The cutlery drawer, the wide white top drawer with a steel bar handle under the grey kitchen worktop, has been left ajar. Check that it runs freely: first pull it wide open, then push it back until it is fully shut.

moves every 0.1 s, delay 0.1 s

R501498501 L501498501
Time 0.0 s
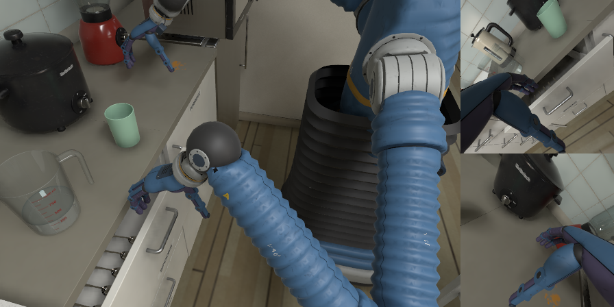C544 R439615465500600500403500523116t515473639i523611642m506611642r489611637e518539570 L472634346500600500597500477117t515527639i523389642m506389642r489388637e575650281

L503497500501501502500t500497501i500504500m500504500r500504500
L507496498503501504500t500494502i500507500m500507500r500507500
L512497497506502507500t500491502i500510500m500510500r500510500
L515498495508504510500t500490501i500510500m500511500r500511500
L517501494509505512500t500491503i500511500m500511500r500511500
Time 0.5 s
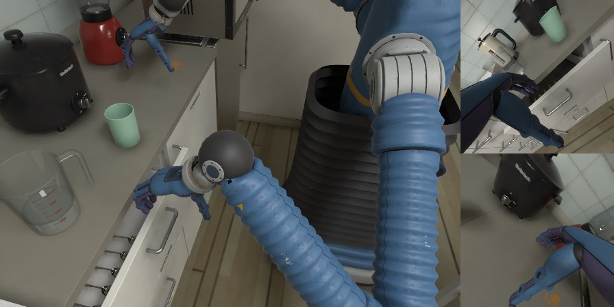C544 R439615465500600500403500523116t515473639i523611642m506611642r489611637e518539570 L474633345492599507596509474107t515519641i523398642m506398642r490397637e580658285

L516503494510504513500t500491501i500511500m500511500r500511500
L515507494510504512500t500489500i500511500m500511500r500511500
L514509495510504512500t500488500i500511500m500511500r500511500
L512511495509504512500t500495499i500511500m500511500r500511500
L510513495509504512500t500496500i500511500m500511500r500511500
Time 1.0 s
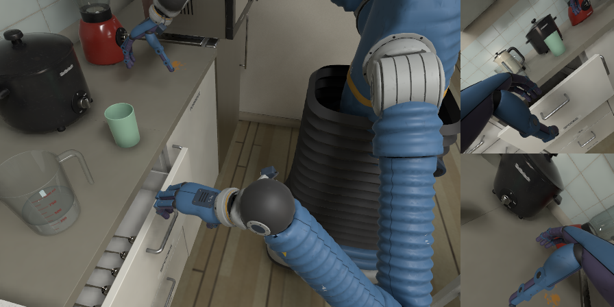C544 R439615466500600500403500523116t515473639i523611642m506611642r489611637e518539570 L481636343471592526589536471073t515503643i523415642m506415642r490415637e597682304

L508514496510504512500t500496498i500511500m500511500r500511500
L506515497510504512500t500493499i500511500m500511500r500510500
L504515497510504512500t500494501i500505500m500505500r500505500
L502516497510505512500t500493501i500503500m500503500r500503500
L500516498510505512500t500491501i500501500m500501500
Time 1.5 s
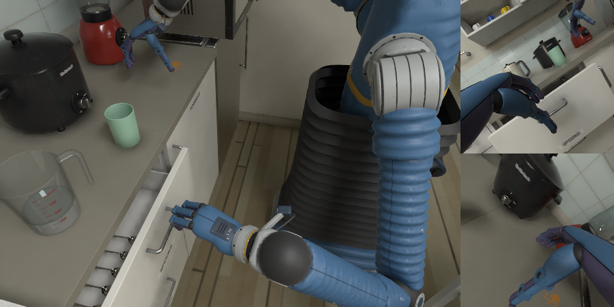C544 R439615465500600500403500523116t515473639i523611642m506611642r489611637e518539570 L483644341454577544575560473053t515498643i523430642m506430642r490429637e610698327

L499516499510504512500t500489501
L497515500509504512500t500492501i500506499m500503499r500501500
L496515500509504512500t499500500i500501500m500501500e491517540
L493514500510505513500t500499500i500499500e492513533
L492513501510505512500m500499501e497507519
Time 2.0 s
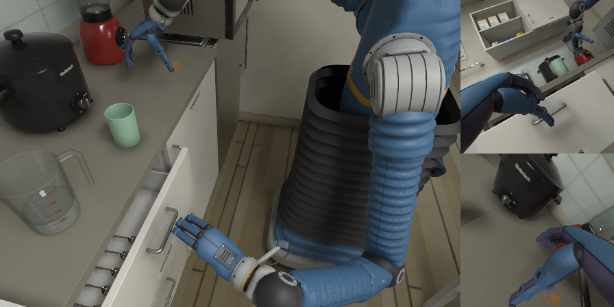C544 R439615466500600500403500523116t515473639i523611642m506611642r489611637e518539570 L480652342443556561557580481040t515488644i523434642m506432642r490431637e611709349

L491510501509504511500t500498500m500499500e501502507
L492508502507503509500e503500501
L493505502506502507500e502499498
L495503502504502506500e500499498
L498501501502501503500e499500498
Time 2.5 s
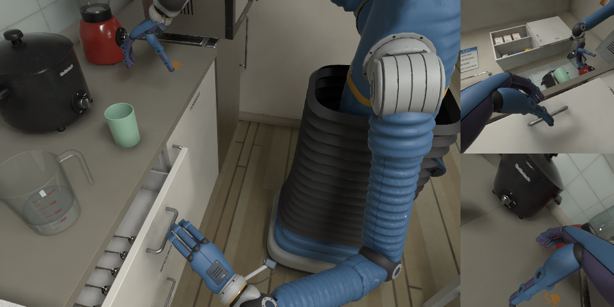C544 R439615465500600500403500523116t515473639i523611642m506611642r489611637e518539569 L475657343439536571541591490040t515486644i523431642m506431642r490431637e611710354

L500499501501500501500
hold
hold
hold
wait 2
L502496500
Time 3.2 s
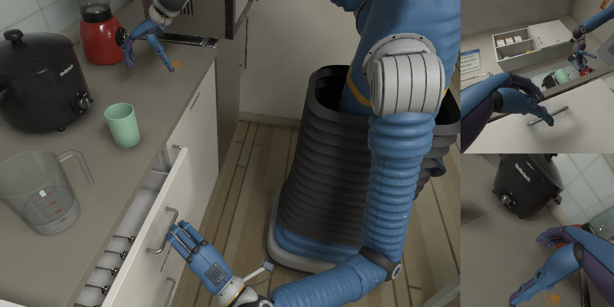C544 R439615465500600500403500523116t515473639i523611642m506611642r489611637e518539570 L475657343439533572540591491040t515486644i523431642m506431642r490431637e611710354

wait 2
L501498501
hold
L500499501t500498500i500502500m500502500r500502500
L493502502t500495500i500505500m500505500r500505500
L486506504t500495500
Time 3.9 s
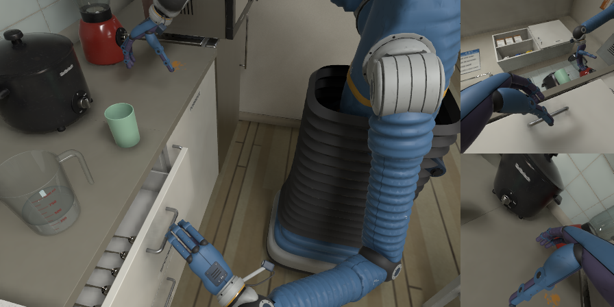C544 R439615465500600500403500523116t515473639i523611642m506611642r489611637e518539570 L475657343439534572540591491039t515485644i523432642m506432642r490432637e612710354

L482508505t500495500i500505500m500505500r500505500
L482508504t500496501i500502500m500501500r500505500
L485507504t500485501i499508498m500504499r500506500
L488504504t500498500i500502500m500502500r500502500
L492502503t500499499i500504500m500505500r500503500
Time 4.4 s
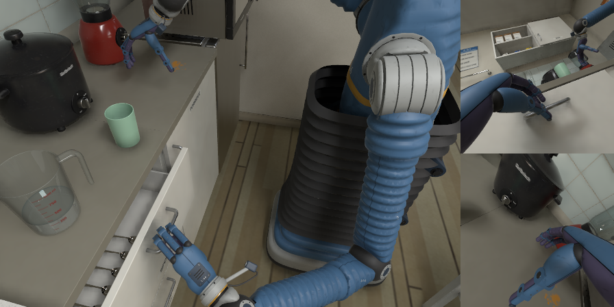C544 R439615465500600500403500523116t515473639i523611642m506611642r489611637e518539569 L466662345439533572539591491019t515473646i523441641m506438642r490440637e605711355

L496500502t500501499i501502501m500504501r500505500
L499499501i500504500m500504500
Lt500496499i500504500m500505500r500505500
Lt500496499i500505500m500505500r500505500
Lt500495499m500505500r500505500
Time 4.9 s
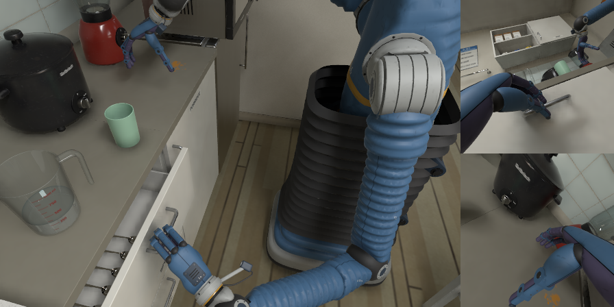C544 R439615466500600500403500523116t515473639i523611642m506611642r489611637e518539570 L463663345439534572540591491012t515472644i523445642m506445642r490446637e603711355

Lt499500500i500499500m500505500r500505500
Lm500505500r500505500
Lt500496500i499504499m500501499r500502500
L508498499t501480498i498511496m500503497r500501500
L516498497t503467495i497517493m500506495
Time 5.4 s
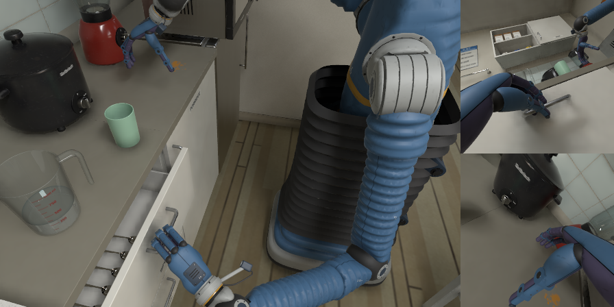C544 R439615466500600500403500523116t515473639i523611642m506611642r489611637e518539570 L464663345439533572540591491008t515470644i523445642m506449643r490453638e603711355

L526498494t503467495i497518492m500511494e520498500
L535497492t503466493i496521490m499513493e535492489
L544497490e547488485
L551497488r500501499e547489494
L554497487e543492505
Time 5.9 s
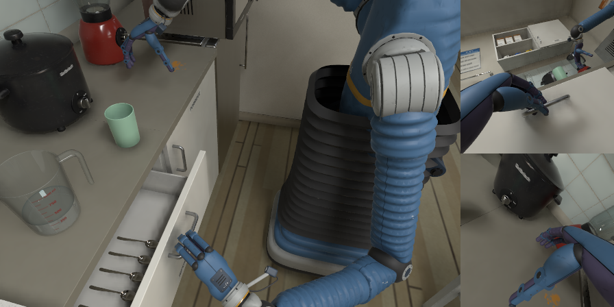C544 R439615465500600500403500523116t515473639i523611642m506611642r489611637e518539570 L480663342439534572540591491004t514464644i522445643m505447643r490452638e618709352

L553497487e539493509
L553497487e538492510
L554497487e537490511
L554497487e536489511
L554497487e535489512
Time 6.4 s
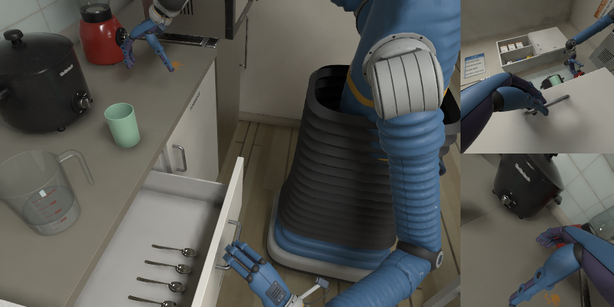C544 R439615465500600500403500523116t515473639i523611642m506611642r489611637e518539570 L508663335439534572540591491004t514465643i522446642m505448643r490452637e640704358

L554497487e534488512
L553497487e532487511
L547497489e527488510
L539497491e521490508
L529497493e516492505
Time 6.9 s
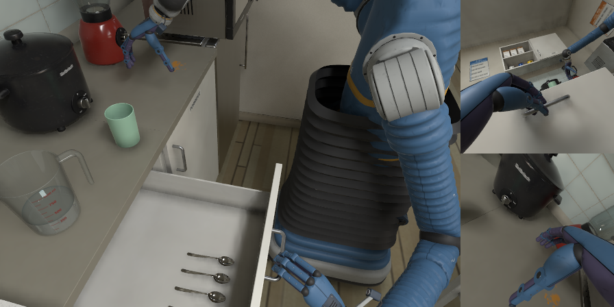C544 R439615466500600500403500523116t515473639i523611642m506611642r489611637e518539570 L533663329439533572540591491004t514465643i522446642m505448643r490452637e658698365

L521497495
L512497497
hold
L502497499
Lt504467494m501513492
L501497500
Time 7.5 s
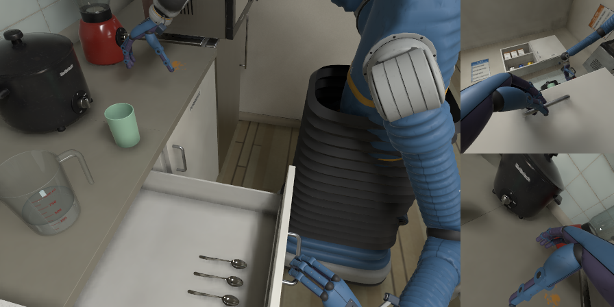C544 R439615465500600500403500523116t515473639i523611642m506611642r489611637e518539569 L540663327439533572540591491004t514465643i522446642m505448643r490452637e663696367

L495497501
L486497503
L474498507
L465498509i498519491
R501499500 L457498510
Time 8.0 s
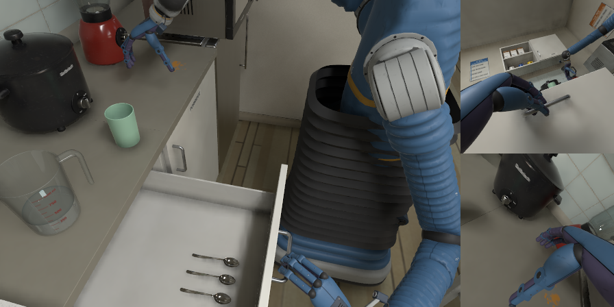C544 R439615465500600500403500523116t515473639i523611642m506611642r489611637e518540569 L535663328439533572540591491004t515466644i522446642m506448643r490453637e660698366

L452498512e469511484
L449497513e467510483
L450497513
L450498513
L450498513
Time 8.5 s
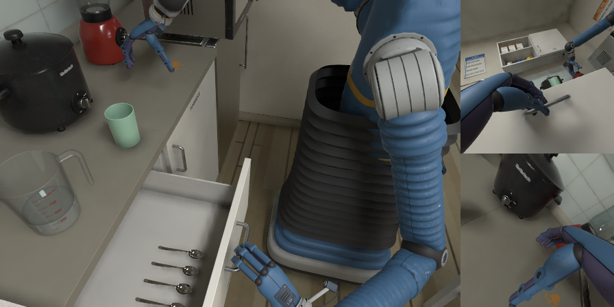C544 R439615465500600500403500523116t515473639i523611642m506611642r489611637e518539569 L510663334440533572540591491004t516466644i524447642m506448643r490453637e643703358

L451497513
R501498501 L451497513e462506487
L451497513e461505487
L451497513e459505489
L451498513e458504491
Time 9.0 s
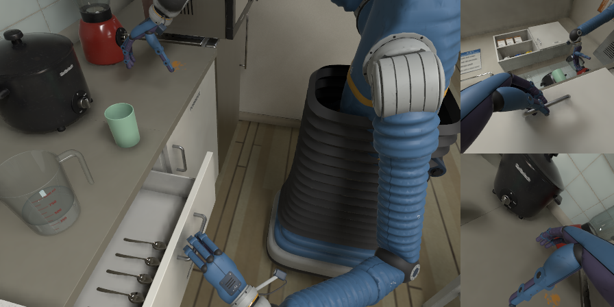C544 R439615465500600500403500523116t515473639i523611642m506611642r489611637e518539569 L482663341440533572540591491004t516466644i524447642m506448643r490453637e622708352

L452498512
L455497512
L460497511
L467498509
L473497507
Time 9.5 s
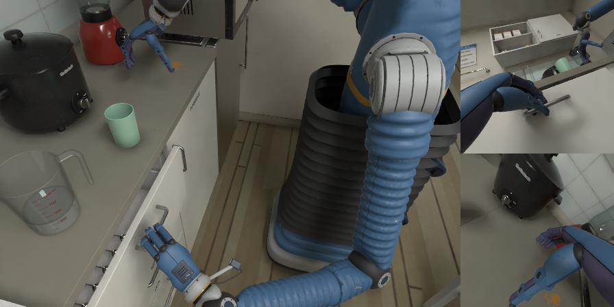C544 R439615465500600500403500523116t515473639i523611642m506611642r489611637e518539570 L455663347440533572540591491004t516466644i524447642m506448643r490453637e601709348

L480497506
L485497505
L490498503
L493498502
L496497502
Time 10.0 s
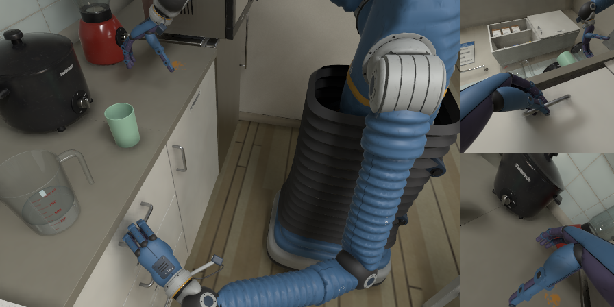C544 R439615465500600500403500523116t515473639i523611642m506611642r489611637e518539570 L447663349439533572540591491004t516466644i524447642m507449642r490453637e592709348

hold
L497498502t502464493m499509495
hold
Lt501473495i497514494m499507496
L498498502t500491499i499505498m500502499
L500498501t500501500i500499500m501500500
Lm501499500r500499500
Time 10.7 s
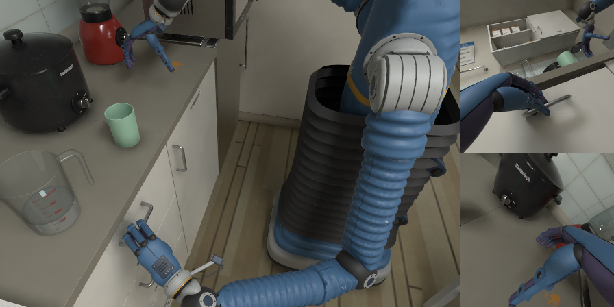C544 R439615465500600500403500523116t515473639i523611642m506611642r489611637e518539570 L447663349439533572540591491005t516468644i524447642m506449642r490453637e592709348

Lt500500501i500499500r500498500
L501497501t500500501i500499500m500499500
L503497501i500499500m500498500r500498500
L506496500t499504500i500495500m500493500r500494500
R501498501 L510494499t499503500i499497500m500495500r500494500
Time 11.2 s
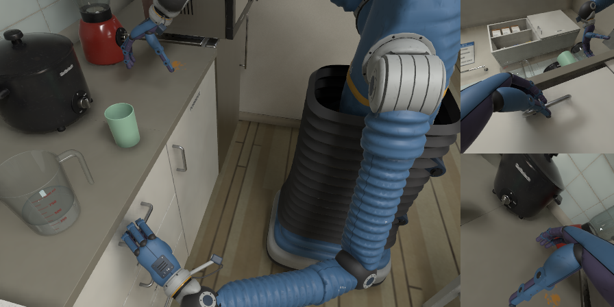C544 R439615465500600500403500523116t515473639i523611642m506611642r489611637e518539570 L446663349439534572540591491010t517471645i524445642m507448642r490451637e592709348

L517491497t499507499i499495500m499494500r500489500
L524488495t499508500i499493500m499493500r500489501e518498493
L533483492t499510500i500490500m499490500r500488500e524497492
L539480491t499511500i500489500m500489500r500488500e528496494
L540480492t500512499i500489500m500489500r500489500
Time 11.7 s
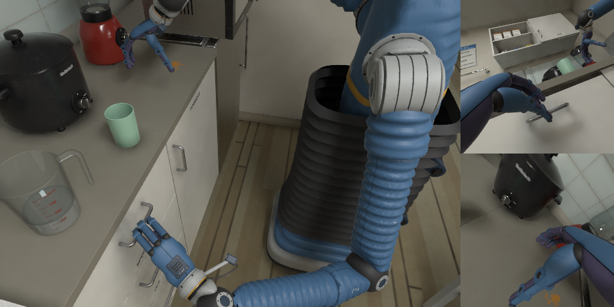C544 R439615465500600500403500523116t515473639i523611642m506611642r489611637e518539570 L455659347439534572540591491027t515479645i523437642m506438642r490438637e601708345

L537482493t500512499i500489500m500489500r500489500
L530486494t500512498i500489500m500489500r500489500
L522488495t500511498i500489500m500489500r500489500
L512492497t500511498i500489500m500489500r500489500
L505497500500501500500t500511498i500489500m500489500r500489500
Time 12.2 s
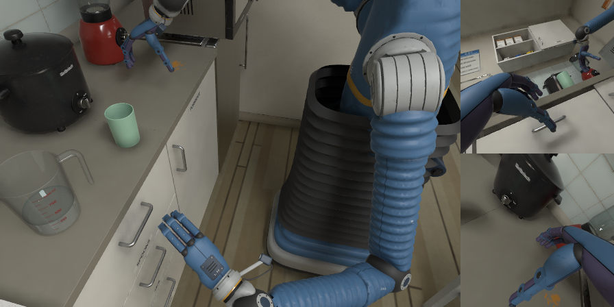C544 R439615465500600500403500523116t515473639i523611642m506611642r489611637e518539570 L474650343439534572540591491066t515498643i523417642m506419642r490418637e614707345

Lt500511502i500489500m500489500r500489500
Lt501506501i500489500m500489500r500489500
Lt501507501i500489500m500489500r500489500
Lt500513497i500490500m500489500r500489500
Lt500515496i500490500m500489500r500489500
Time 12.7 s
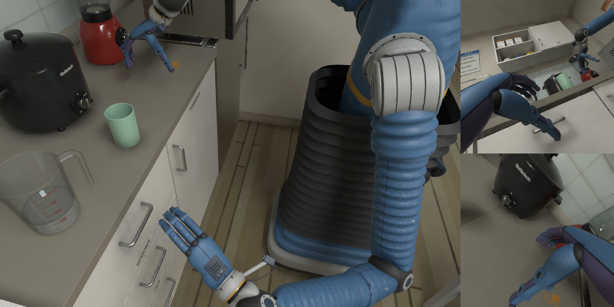C544 R439615465500600500403500523116t515473639i523611642m506611642r489611637e518539569 L475650343439534572540591491096t515511643i523400642m506401642r489401637e614706344

Lt500513496i500493500m500492500r500491500
hold
Lt500502499
hold
hold
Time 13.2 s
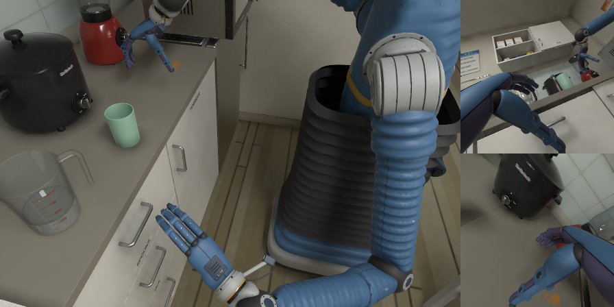C544 R439615465500600500403500523116t515473639i523611642m506611642r489611637e518539569 L475650343439534572540591491117t515527638i523389642m506390643r489388638e614706344

hold
hold
hold
hold
hold
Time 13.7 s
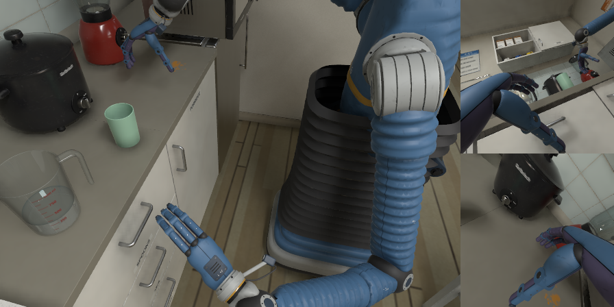C544 R439615465500600500403500523116t515473639i523611642m506611642r489611637e518539569 L475650343439534572540591491117t515527639i523389642m506390643r489388638e614706344

hold
hold
hold
hold
hold
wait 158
done
